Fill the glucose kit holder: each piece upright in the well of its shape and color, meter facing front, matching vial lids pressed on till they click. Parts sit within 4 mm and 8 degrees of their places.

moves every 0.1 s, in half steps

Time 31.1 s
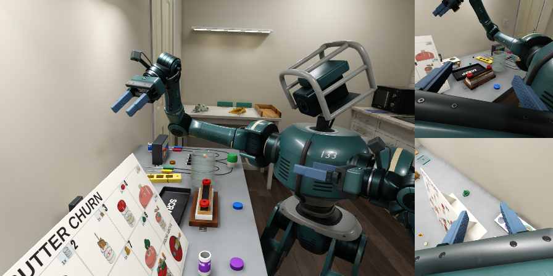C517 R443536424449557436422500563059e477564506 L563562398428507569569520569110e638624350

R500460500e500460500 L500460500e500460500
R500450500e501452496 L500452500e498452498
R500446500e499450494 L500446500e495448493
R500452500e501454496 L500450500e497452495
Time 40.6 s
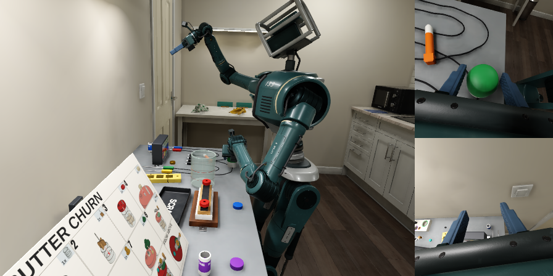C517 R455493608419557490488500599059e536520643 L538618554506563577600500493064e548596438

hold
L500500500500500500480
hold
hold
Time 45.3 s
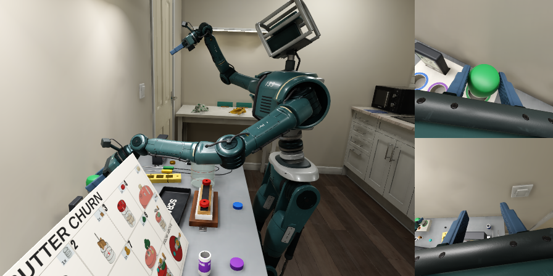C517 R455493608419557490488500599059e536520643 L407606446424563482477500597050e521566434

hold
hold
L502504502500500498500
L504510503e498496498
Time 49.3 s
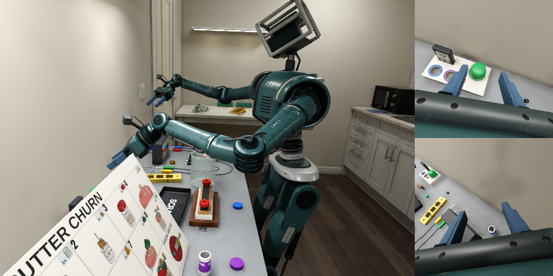C517 R429565598446557439426502567065e532551639 L427584451423563495493500600058e532560414

R495630493502486502500 L598426519501534504503
R497630493502486502500 L610446523501538504500
R497628495502486500500 L616464524501540504500e588460433
R497620493502488500500 L610484523501538504500e591456440
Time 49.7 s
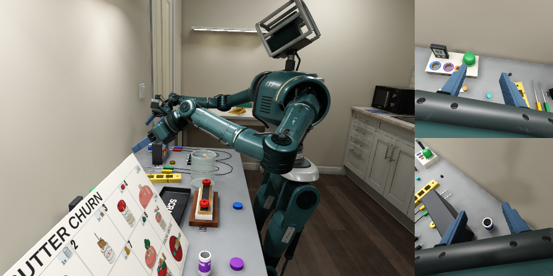C517 R428592597452557434419501559065e530561633 L449571455422560516519499598061e548553399

R499602496502492502500 L596496520501536504500
R498572498500496500500 L572504518502528502500
R498542500500498500500 L545506511502518500500
R498516500 L519506506
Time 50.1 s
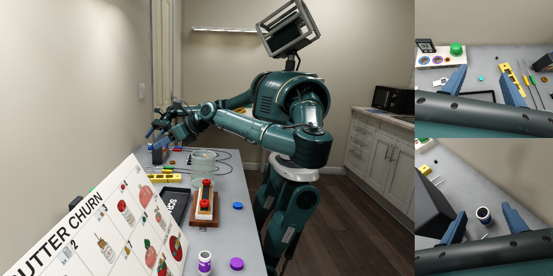C517 R428609596455557432417500556065e528567627 L465571459425558531538500593061e562546392

L506502501500504500500
L500500500
hold
R500500500
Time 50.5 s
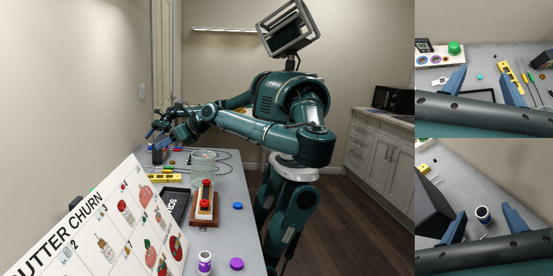C517 R428609596454557432417500556065e528567626 L465571459425558532540500592061e563546392

hold
R501506496500500500493
R500514488
R498524479500498500485
R494532478
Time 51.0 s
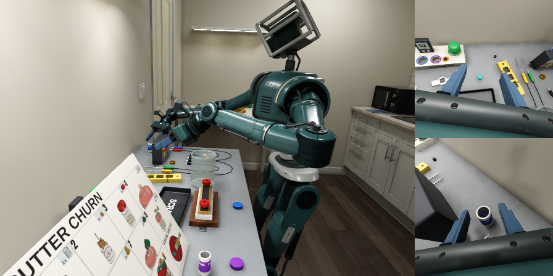C517 R428612594455557432417500555049e527568625 L465571459425558532540500592061e563546392

R491532482500500500492
R492526488
R495516493
hold
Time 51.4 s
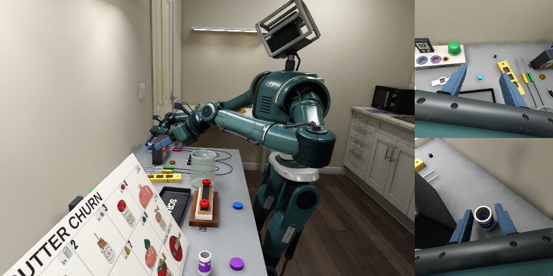C517 R427617591455557432417500555041e525570621 L465571459425558532540500592061e563546392

hold
R500500500502500500481
hold
hold
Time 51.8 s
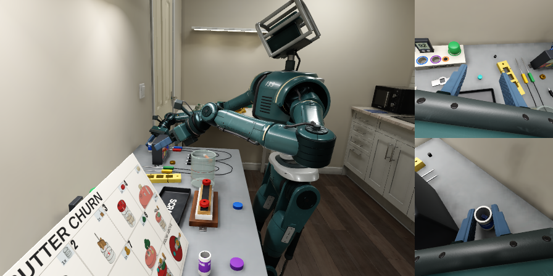C517 R427617591455558432417500555028e525570621 L465571459425558532540500592061e563546392

hold
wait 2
R500494498498500500500 L498490498500498502500
R500486498 L497476493502496502500
R500466500 L497452483502492502500
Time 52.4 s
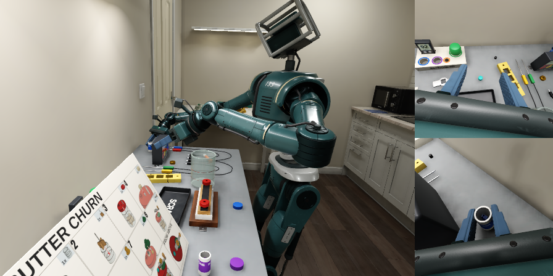C517 R427616591455557432417500555028e525569621 L465569458424557532538500592061e563546392

R500446502 L497430473500490500500
R501424504 L493412460500486500500
R504408503 L491406449500482500500
R505396505 L488412435500478500500
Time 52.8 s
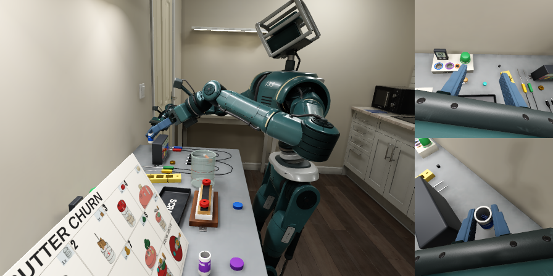C517 R427602591455557432417500555028e527565628 L464552450422557524529499596061e563541391

R504392509 L488422424500476500500
R508406512 L487442418500474500500
R510424514 L488462422500474500500
R508452514 L491482439500480500500
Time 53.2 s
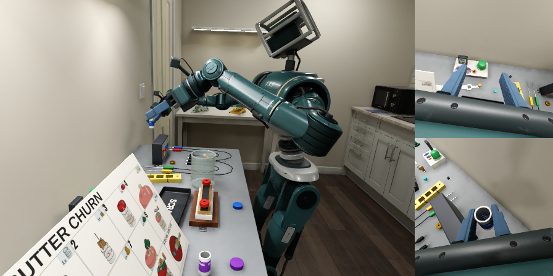C517 R428582594455557432417500555028e529557633 L461539434419557510511499599061e563538391

R506472509 L495492462498486500500
R503490505 L497500483
L497500495
hold
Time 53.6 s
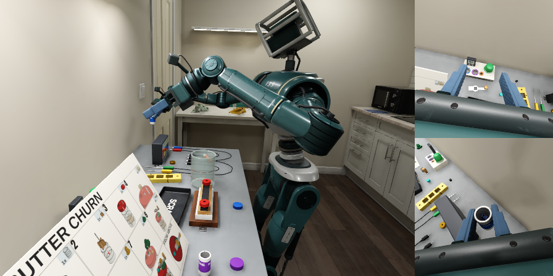C517 R429578595455557432417500555028e529556634 L461538429418558504505500600061e564538391

L500500500
hold
B500502500
B500505499
B500509498
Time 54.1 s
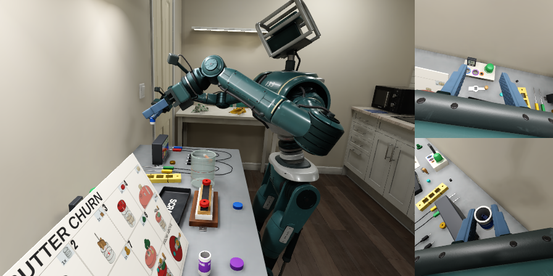C517 R429578595455557432417500555028e529556634 L461538428418558504505500600061e564538390

B501513497
B501517496
B501520495
B500523495
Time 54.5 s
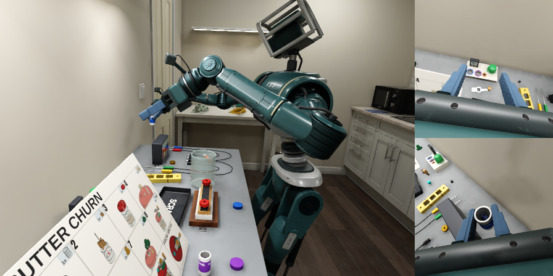C517 R430578590454557432417500556028e530556628 L459538423418558505507500600061e562538383

B501525494
B501528493
B501531492
B501534492
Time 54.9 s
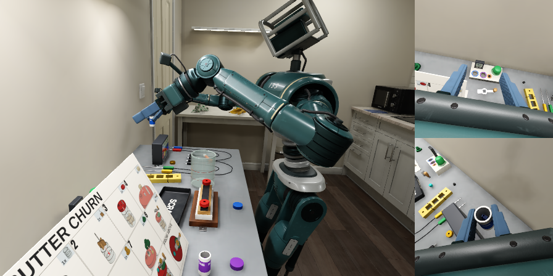C517 R431578581453557433418500558028e532556617 L457538414419558507509500600061e559538372

B501535492
B501537492
B502538491
B502539490
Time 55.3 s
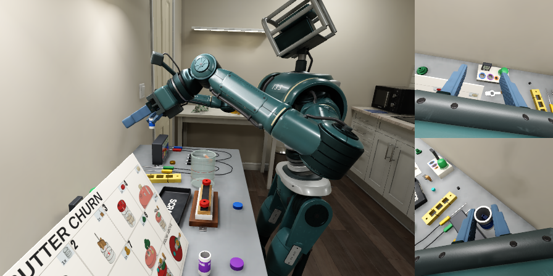C517 R433578570451557434420500560028e535556603 L455538402419558509511500599061e555538358

B502540490
B501540491
B501540491
B501539491
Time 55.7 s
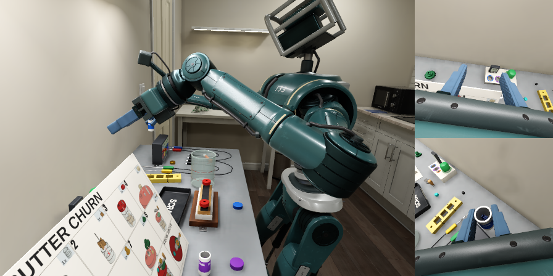C517 R434578557449557436422500562028e537556588 L451538389419558511514500599061e551538342

B502539491
B502538491
B502536491
B501534492
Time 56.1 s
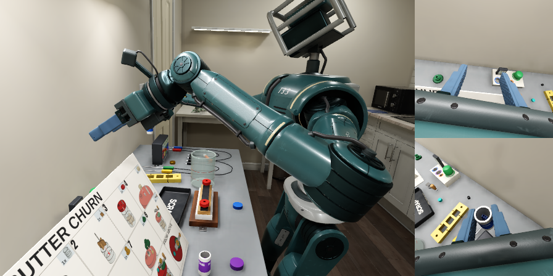C517 R435578545447557437423500564028e538556573 L447539377419558513516500599061e545538327

B501532493
B501530493
B501527493
B501524494
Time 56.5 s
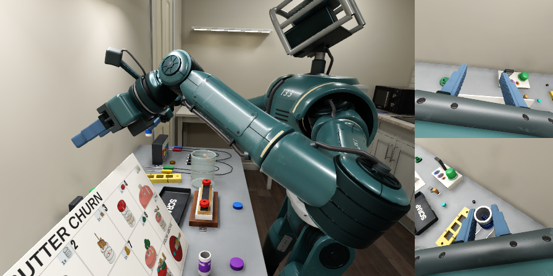C517 R435578536446557438425500566028e539556562 L444539367420558515519500598061e541538315

B501521495
B500517496
B500514497
B500511498
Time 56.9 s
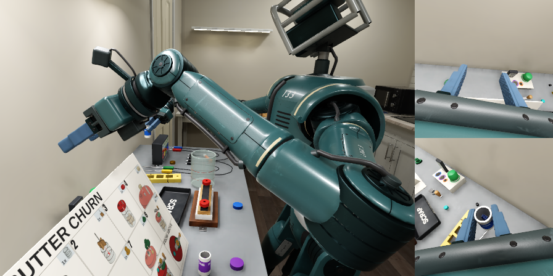C517 R435578530445557439426500567028e540556555 L443539361420558516520500598061e539538308

B501507498
hold
hold
hold
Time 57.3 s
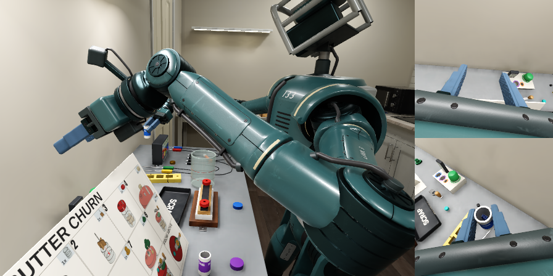C517 R435578529445557439426500567028e540556553 L442538360420558516520500598061e538538307

hold
hold
hold
hold
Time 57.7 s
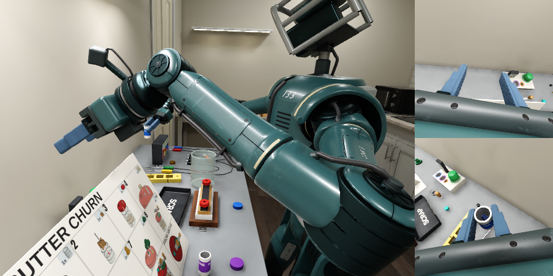C517 R435578529445557439426500567028e540556553 L442538360420558516520500598061e538538307

R500498488
R499494473500502500500
R494490446500504500500
R488486422500504500500
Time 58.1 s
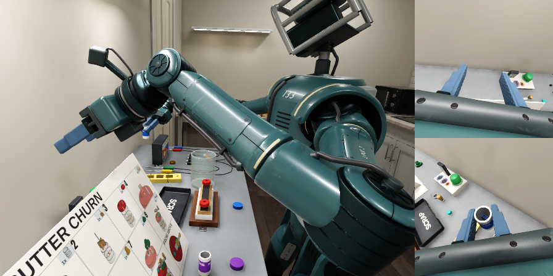C517 R435577521444557440427500568028e540556553 L442538360420558516520500598061e538538307

R483486399500504500500
R479486384500506500500
R481492378500506500500
R481496378500506500500
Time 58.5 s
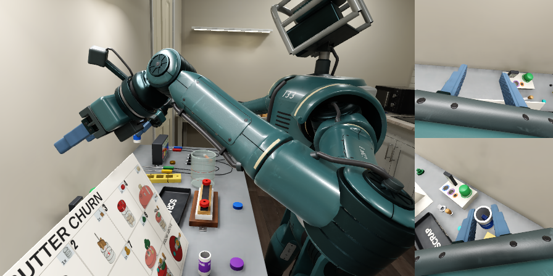C517 R430574497442557442430500571028e535557549 L442538360420558516520500598061e538538307

R480502380500506500500
R480506380
R480512380500504500500
R480516380500506500500
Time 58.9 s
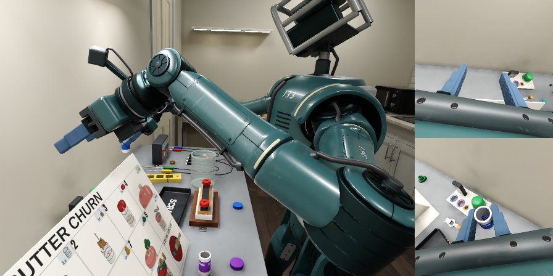C517 R426576471440558445432500573028e526558539 L442538360420558516520500598061e538538307

R480522382498506500500
R481528384498506500500
R481534386500506502500
R481540386
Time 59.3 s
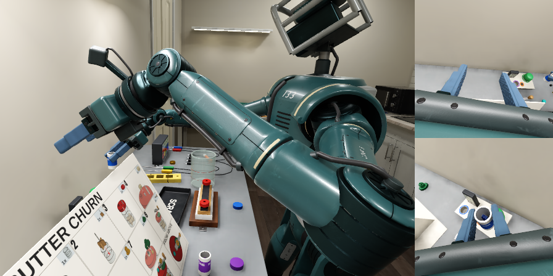C517 R422582447437557447435500576028e517561524 L442538360420558516520500598061e538538307

R483548389500504500500
R484552393500506500500
R485562399500506500500
R485566408500506500500
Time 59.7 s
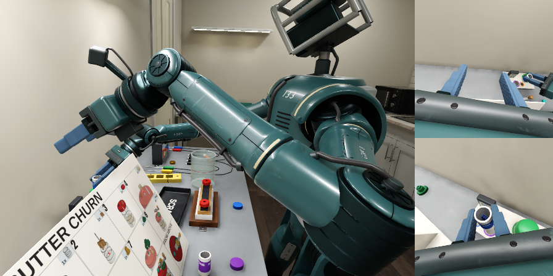C517 R419594424436557449438500578028e511564504 L442538360420558516520500598061e538538307

R488566426
R490558445500504500500
R493544470
R499528485
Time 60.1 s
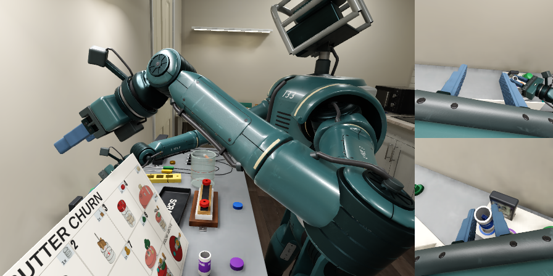C517 R417604414435557450440500580028e512566488 L442538360420558516520500598061e538538307

R498512498
hold
hold
hold
R500502500
